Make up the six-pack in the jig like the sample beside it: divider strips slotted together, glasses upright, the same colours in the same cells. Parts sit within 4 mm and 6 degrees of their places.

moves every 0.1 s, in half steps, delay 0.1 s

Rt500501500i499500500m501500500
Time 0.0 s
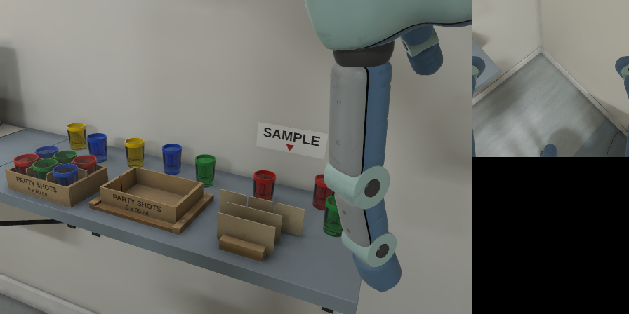C523 R533516285562574525502530405142t500418647i571541647m429541647e422423252

R500502506496494499500t500512500i490494500m510494500
R499506513490484499500
R497512525480470497500t500511499i491495499m509495499
R494518537470456496500t500507499i491495499m509495499
R493524547465442493500t500506500i490495500m510495500
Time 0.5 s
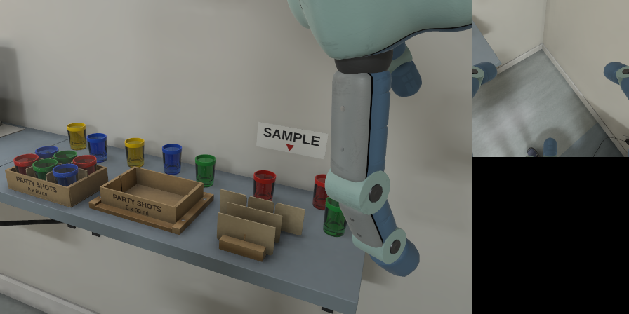C523 R532518289559576527519520404122t500431647i560534647m440534647e424423252

R493526552460436491500t500505500i490494500m510494500
R491526554459434490500t500506500i489494500m511494500
R490526552462432490500t500507500i490494500m510494500
R487528552463430489500t500508500i490494500m510494500
R489526551465432490500t500508500i490494500m510494500
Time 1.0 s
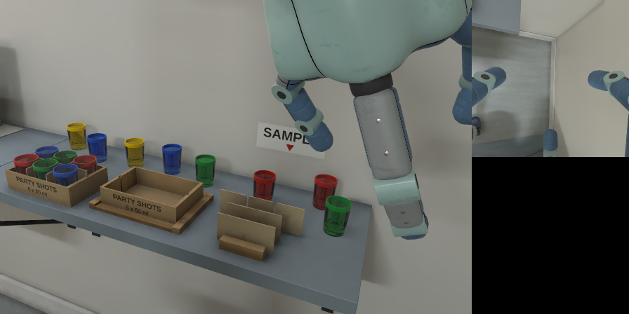C523 R529526304547582531575480437089t500442647i543525647m457525647e434424257

R487528552465430490500t500508500i490494500m510494500
R487528552466430489500t500509500i490494500m510494500
R486528551467430487500t500510500i490494500m510494500
R484528549467430487500t500512500i489494500m510494500
R484530549467428487500t500512500i489494500m511494500
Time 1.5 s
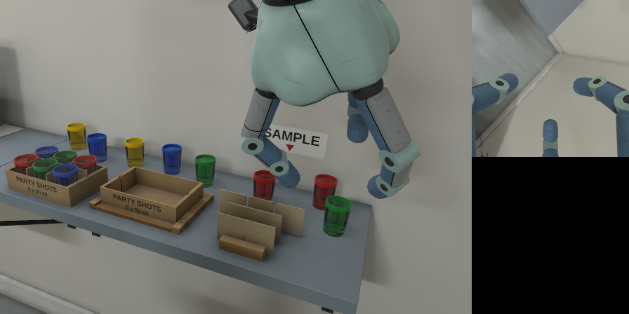C523 R525534318536588530592461506057t500457647i528516647m472516647e442426264

R484530549470428487500t500512500i489494500m511494500
R483530548472430489500t500512500i494496500m509495500
R482530547472428489500t500512500i495497500m505497500
R483528545473430490500t500512500i497498500m503498500
R484526541476434490500t500504498i493496497m507496497
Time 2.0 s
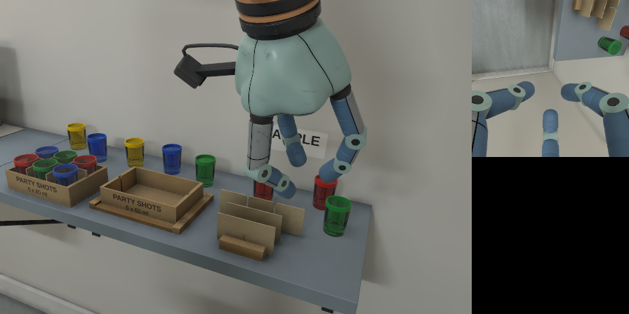C523 R520543331526593526560463571028t500476647i518510647m483510647e449431272

R489522534480448491500t500514494i479488489m520488489
R490516524487462493500t500505498i493496497m507496497
R494508514493478496500t500514495i486492492m514492492
Rt500496504i510507505m490507505
hold
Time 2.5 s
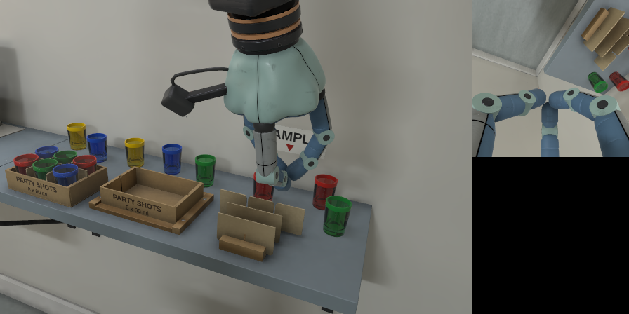C523 R518546337523594523534470589002t500488643i507503642m494503642e451433277

hold
Ri505503502 B501500500
B508502500
B519506500
B532510500
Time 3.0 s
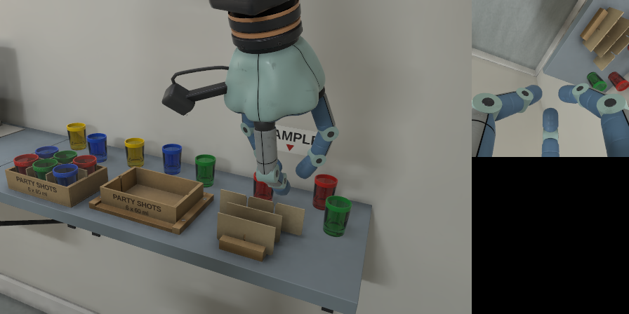C523 R518546339523594524534469589022t500481647i516510646m484509646e451433280

B544513501
B553515501
B557516501
R500502500 B559517500
B558517500
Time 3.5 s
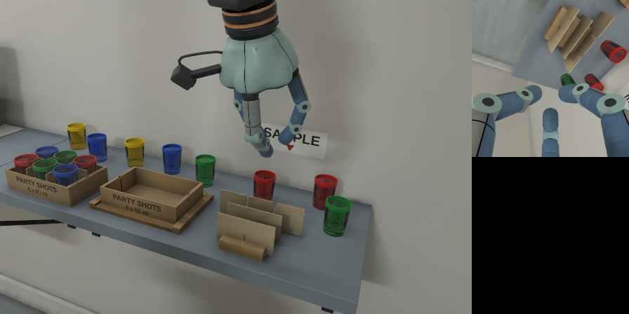C523 R515546370523594523534470589022t500481647i516510646m484509646e449433310

B554516501
B547514501
B537511500
B526508500
B513504500
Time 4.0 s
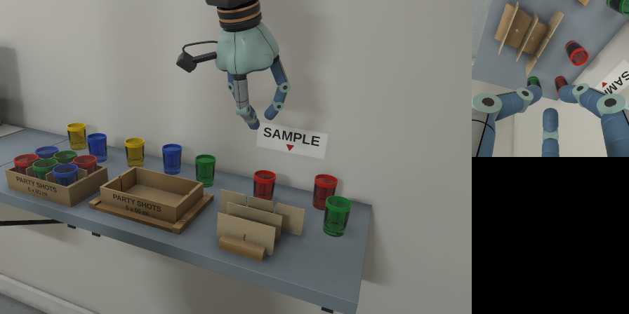C523 R513547393523594523534470589022t500481647i516510646m484510646e447433331

hold
hold
hold
hold
hold
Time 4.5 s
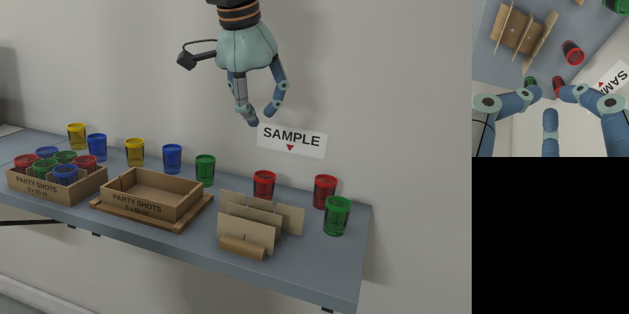C523 R513546394523594524534470589022t500481647i516510646m484510646e446433334

hold
hold
R500502500
R499512499e500512500
R500530497e497530500
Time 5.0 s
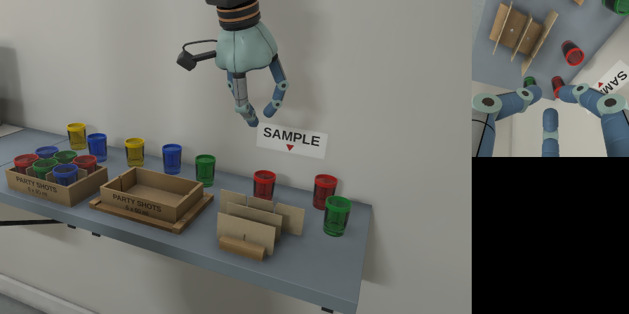C523 R513548395523594523534470589022t500481647i516510646m484510646e447434335

R499544496e497546500
R500548497500500500500e499552501
R501544501e497548500
R501540504e497544500
R500538503e497542500
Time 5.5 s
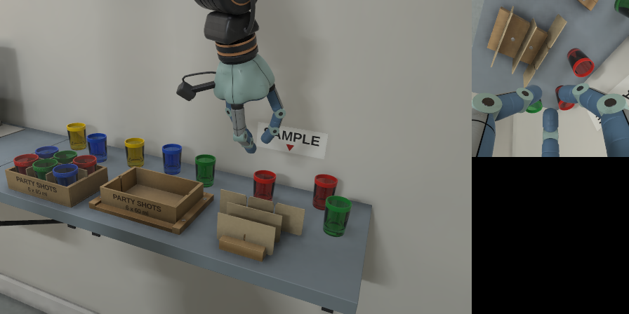C523 R513560394523595523534470589022t500481647i516510646m484510646e446447335

R499536501e496540499
R500536500e496540499
R501532501e496540499
R501522501e494532497
hold
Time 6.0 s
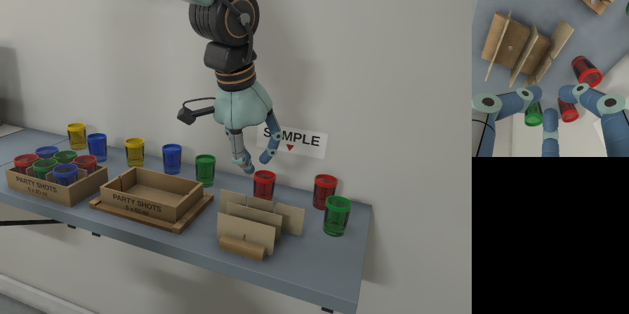C523 R513569395523595523534470589022t500481647i516510646m484510646e445457334

hold
hold
hold
hold
R506516503493500507500
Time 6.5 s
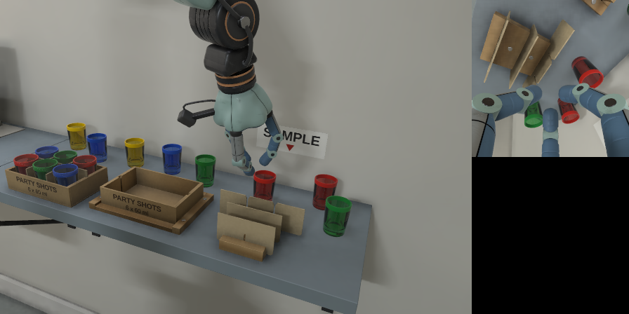C523 R513569395523594523534470589022t500481647i516510646m484510646e445457334

R514532509486500514500
R521546513480500520500
R524554513476502524500t500506500i496498500m504498500
R523556511477502523500
R518556510480500520500t500506500i496498500m504498500
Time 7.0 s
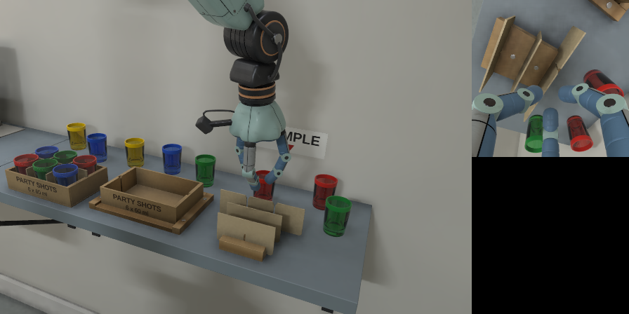C523 R518581397505600505538493592016t500485647i514508647m486508646e459470346

R511550506489500511500t500506500i496497500m504497500
R503542503t500505500i496497500m504497500
R500522500t500506500i496497500m504497500
Rt500501500i495497500m504497500
Ri495497500m499500500
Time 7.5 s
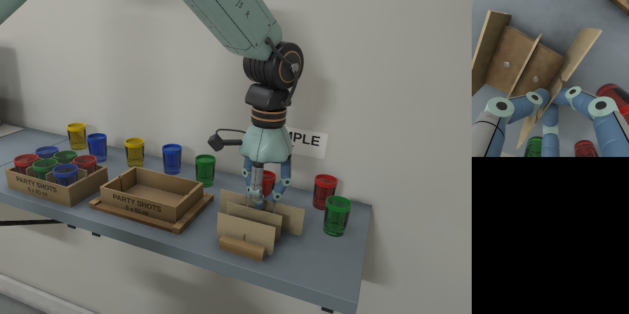C523 R519589397500600500538500592005t500491648i510506647m491506647e464477350

R500502500t500500499i494496499
Rt500507497i495497497m506496497
Rt500514493i487492491m515491491
R500496500t500520489i481487484m523487485
R500474500t500521487i479485481m522486483
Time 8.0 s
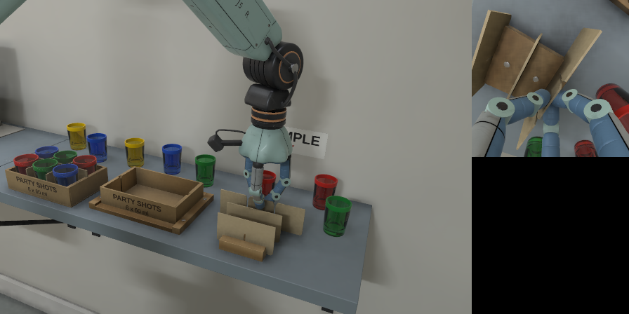C523 R519589397500600500538500592000t500492647i506505646m494505646e464477350

R500448500i479485482
R496428501t500520488i480485483m520486484
R487422504t500519488
R458444511500500503500
R425470521
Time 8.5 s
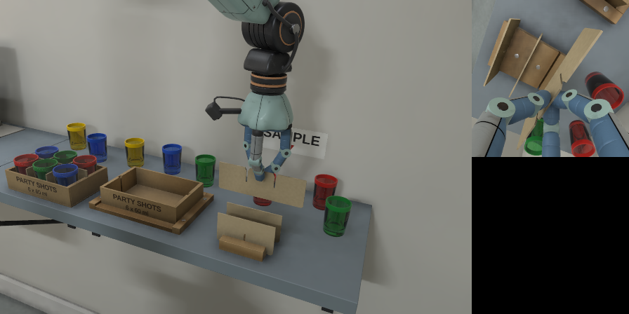C523 R515573399500600501538499592000t500493646i505505646m494505645e457469346

R408490527500500503500
R407500528
R408504527501500504500i481484483m519485484
R407504528
R405504527
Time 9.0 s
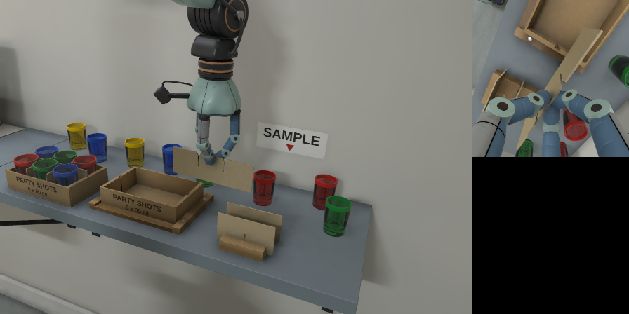C523 R490572406498600501538500592000t500492646i505504646m494504645e446464345

R409504525501500504500
R428504521
R446502517
R472502508i482483483
hold
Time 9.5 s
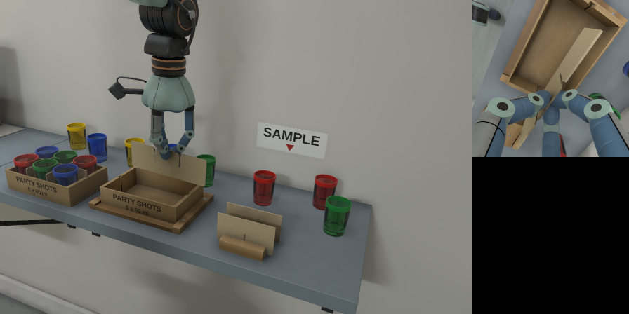C523 R472573411497600502538500592000t500492646i505504646m494504645e439462346

hold
Ri482483484m518484485
R497502500
R487506507499500501500
R476512513496500501500
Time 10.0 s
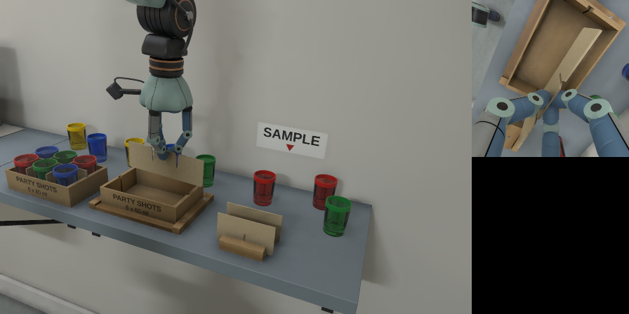C523 R471573412496600501538500592000t500492647i505504646m494504645e439462346

R467516515t500520488i479487483m521487484
R469516514
R477514508
R492512503
R500510500
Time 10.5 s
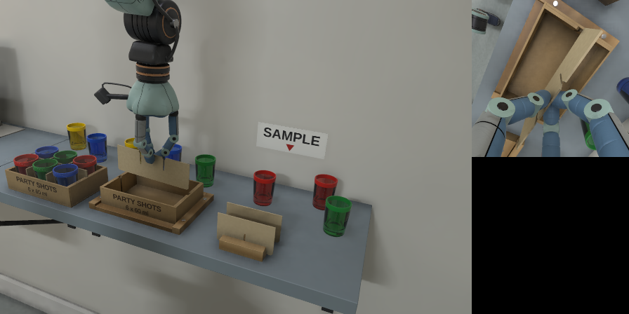C523 R465577414496600500538502592000t500492646i505505646m494505645e438464349

R500510500
R500510500
R500510500
R503508500
R503506500499502499500
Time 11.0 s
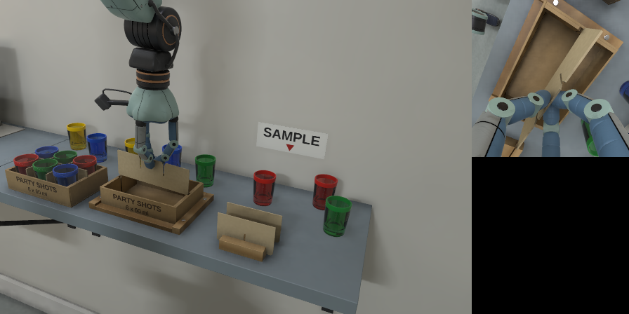C523 R465580414496600500538502592000t500492646i505505646m494505645e438465350

R500504500497502494500
R497506500497500492500
R497512500
R499520501
R499526501
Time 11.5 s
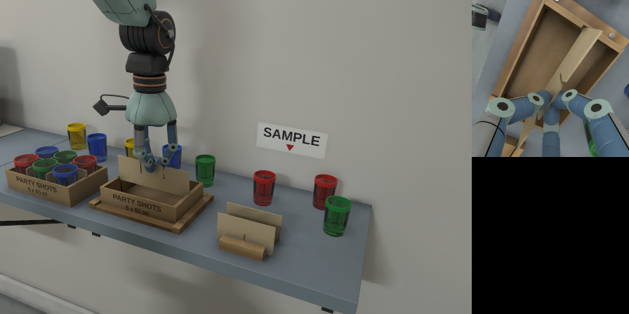C523 R465583414500600498539502592000t500492646i505505646m494505645e438466352

R500532500
R500530500
R500526500
R500518500
R500510500
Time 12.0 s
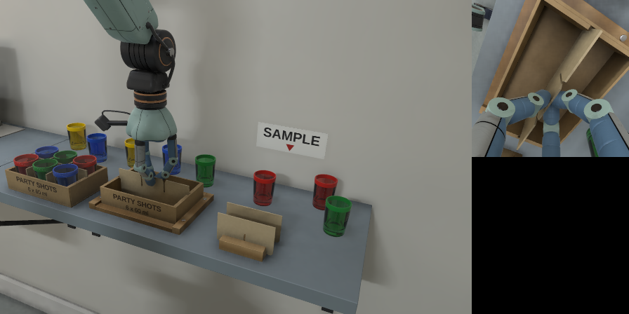C523 R465590414500600498539502592000t500492646i505505646m494505645e439469355

R500504500
hold
R500502500
hold
Rt500515492i484489488m516490489
Rt500505498i494496497m506496497
Rt500499500i501500500m499500500
Rt500497500i503501500m497501500
Rt500495499i504502499m496502499
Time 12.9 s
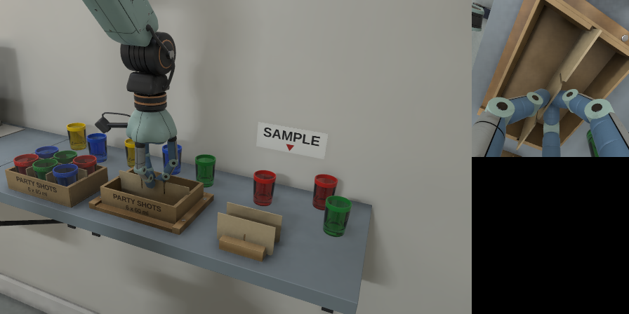C523 R465590414500600498539502592003t500490647i507506646m493506646e439469355

Rt500495499i505502500m496502500
Rt500496500i505502501m496501501
hold
Ri502500500m498500501
hold
hold
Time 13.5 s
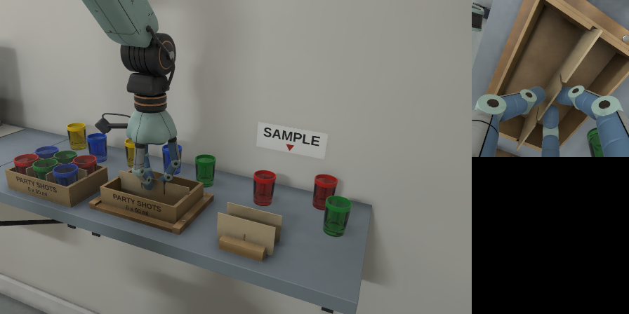C523 R465591414500600498539502592013t500485647i512507646m488507646e439469355

R500472500
R504446496t500496500i504502500m496502500
R525440483504500496500
R548454469509500492500m496502500
R571472458513500490500
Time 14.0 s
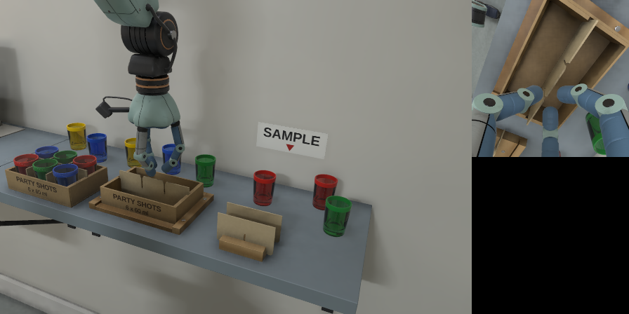C523 R470579411503600502539497592021t500481647i516509646m485509646e438463348

R582490449514500489500
R585500446514500486500
R586502445516498484500
R586502448516498484500
R585502449514500486500
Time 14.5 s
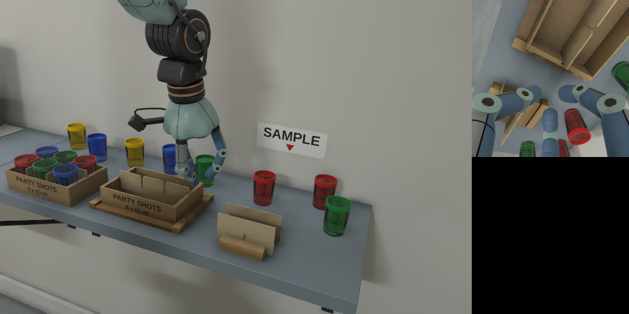C523 R494578397514598516536479591022t500481647i516509646m483509647e442458338

R571502455513500487500
R555502465510500490500
R530502482
R510502496500500497500
R500500500
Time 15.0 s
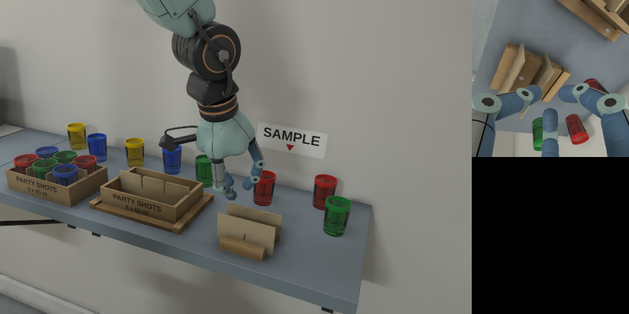C523 R506579390521595523535470589022t500481647i516509646m483509647e445458335

hold
hold
hold
R501506504493500507500
R503512506486500514500
R507516507479500518500
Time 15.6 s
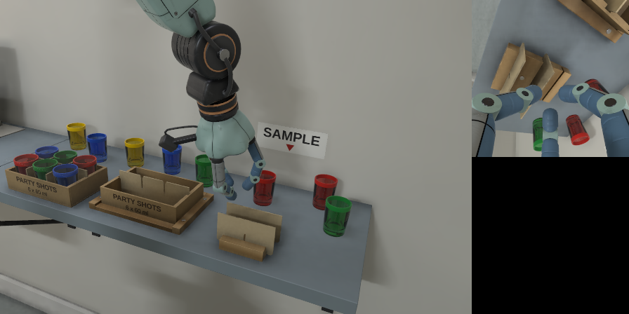C523 R506579390518596520536475590022t500481647i516509646m483509647e447459337

R507518507476500521500t500505500i496498500m504498500
R507522507476500521500
R506528506480500517500t500505500m504498500
R504534504489500511500t500505500i496498500m504497500
R501534501t500505500i496498500m504497500
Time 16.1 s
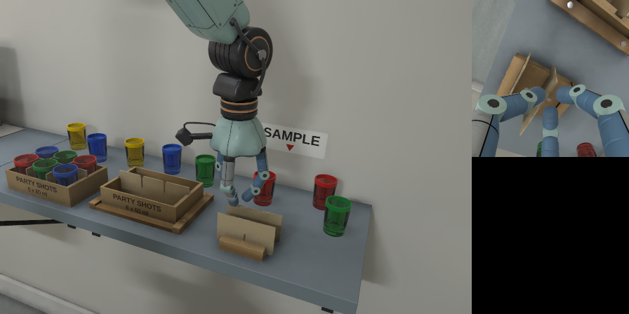C523 R507586391501600500538499593013t500486647i513508646m487507647e456469346

R500522500t500505500i496498500m505497500
R499508499t500505500i496497500m505498500
Rt500500499i496497500m501500500
Ri496497500
Ri495496499m499500499
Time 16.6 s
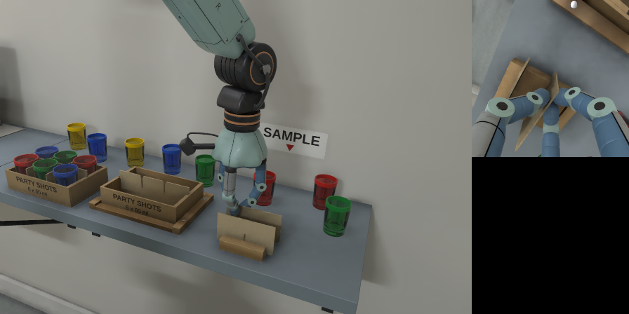C523 R507589391500600500538500593005t500490647i509506647m491506648e457470347

Rt500509496i492495494m510494494
R500496500t500517492i484490488m518489488
R500472500t500522488i479487482m524485482
R500444500t500520489m522486483
R493424501500496500500i479486483
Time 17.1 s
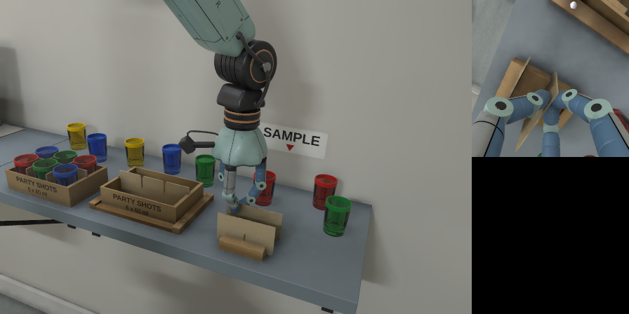C523 R507586391500600500538500593000t500492646i505504646m494505645e455468345

R484420504500488500500
R462442513499468501500
R439470521497448503500
R429490525497438503500
R429498525499438501500
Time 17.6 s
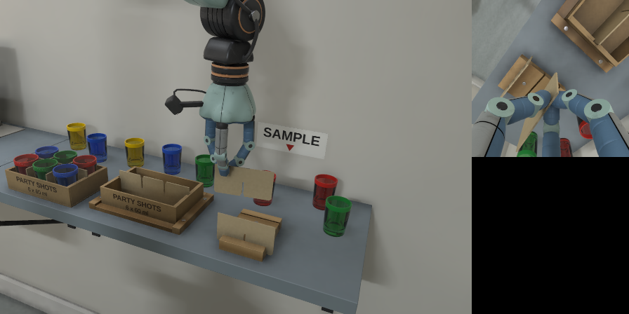C523 R497571395499600499510501600000t500492646i505505646m494505645e446461341

R429502525500438503500
R428500524499438504500
R428500524499438504500
R428500524500438503500i480486484
R428500524499440501500
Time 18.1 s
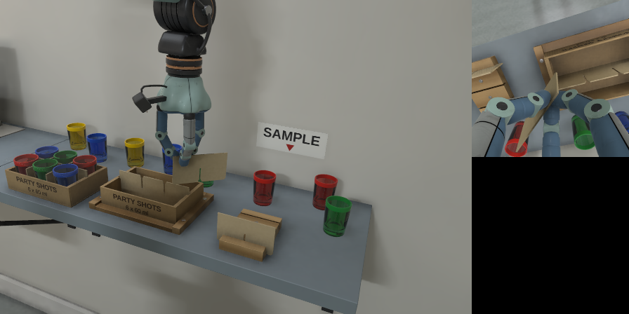C523 R478571401498600497453501588000t500492646i505505646m495505645e439459342

R428500524497438503500
R429502525499438504500
R432504525500440503500
R445508518500452503500
R459512513500466503500
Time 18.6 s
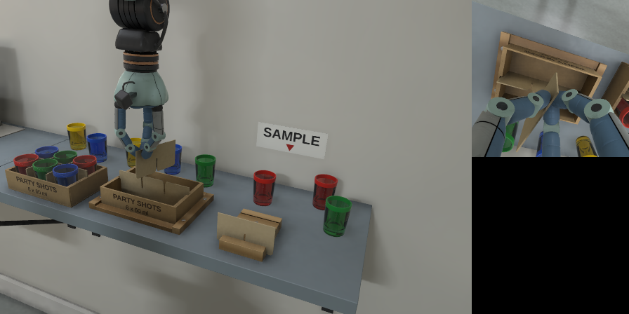C523 R459571408498600495413501549000t500492646i505505646m495505645e433460344

R479510507499482501500
hold
R500500500501500501500
Ri481486485m522486483
hold
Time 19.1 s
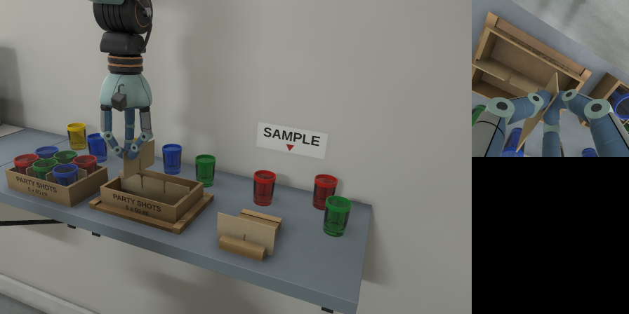C523 R455573409498600495407500538000t500492646i505505646m495505645e433460345

R501502501
R500512503500502497500
R500524503500504494500
R500526503
R499520501
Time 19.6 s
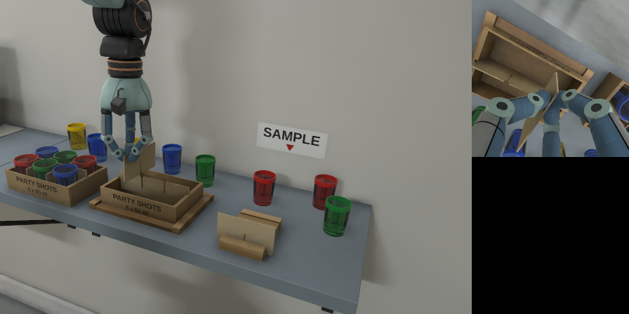C523 R455576409500600495408502540000t500492646i506504646m495505645e433461347

R500514500
R500512500
R500510500501500499500
R500508503503500497500
R500508500507500496500
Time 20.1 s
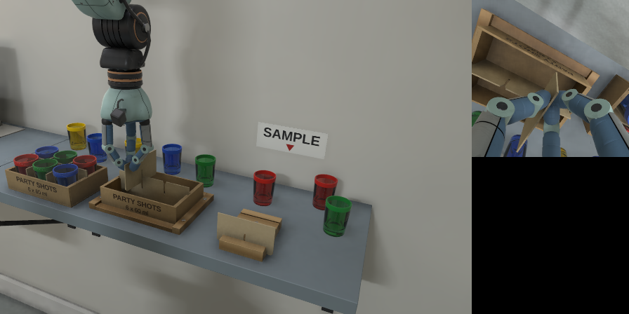C523 R455580410500600495408502540000t500492646i506504646m495505645e433462348

R499510496508500497500
R499514496507500499500
R499518499
R500526500
R500532500
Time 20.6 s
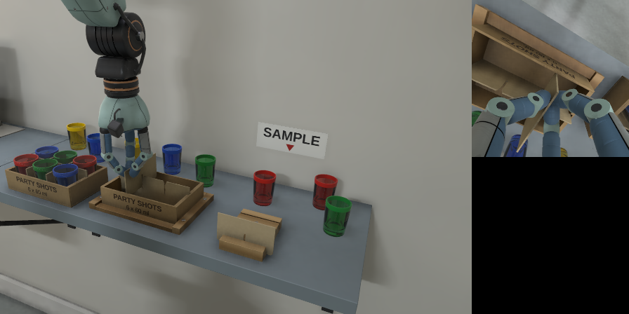C523 R455584409502600500408502540000t500492646i506504646m495505645e433462348

R500530500
R500524500
R500518500
R500512500
hold
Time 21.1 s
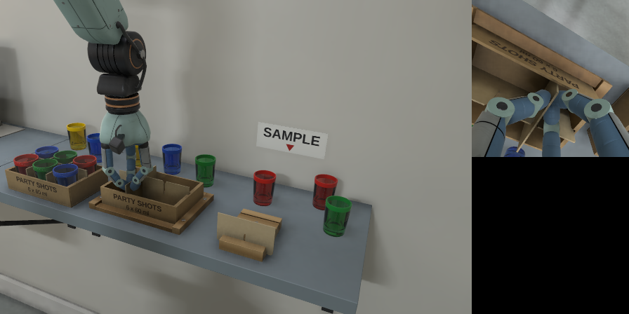C523 R455590409502600500408502540000t500492646i506504646m495505645e434465351

hold
R500500500t500519488i482485485
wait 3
Rt500512493i489491492m513491491
Rt500502499i498498499m502498499
Rt500498500i501501500m499501500
Rt500497500i504502500m496502500
Rt500496499i505502499m496502499
Ri503501500m497501500
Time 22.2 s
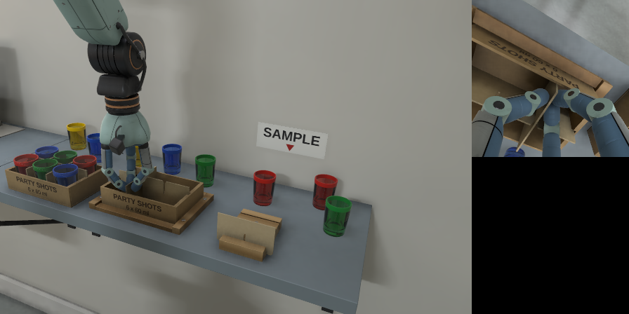C523 R455590409502600500408502540006t500489646i509506646m492507645e434465351

Rt500498500i503501500
Rt500499501m498500501
Rt500499501m498500501
Ri501500501m498500501
Rt500499500
hold
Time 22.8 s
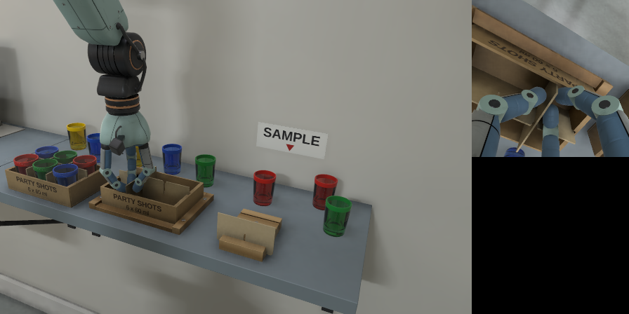C523 R455590409502600500408502540012t500486647i512507647m489507646e434465351

Rm499500500
hold
hold
R500472500
R504446496500502500500t500496500i504502500m495503500
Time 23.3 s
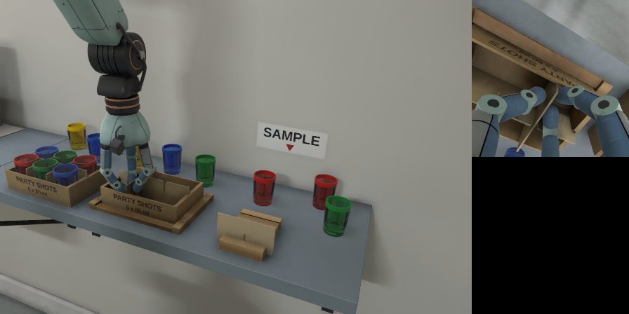C523 R455588409502600500408502540013t500485647i512507647m488507646e434464350

R523442483506520500500
R544452473508542500500
R559472463513556501500
R565490461514560500500
R568500458514562500500
